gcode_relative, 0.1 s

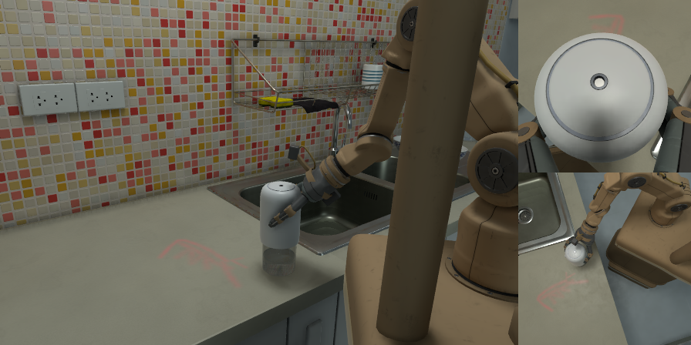R 295 304 130, 10 72 -69, 99 -13 1, 74, tips 0 -46 122, 10 42 123, -10 44 123. Camera -428 248 452, 94 13 -32, 14 -99 2

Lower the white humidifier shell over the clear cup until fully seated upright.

G91 G1 X0.3 Y0.1 Z-2.6 A0.0 B0.0 C0.0 S59.3
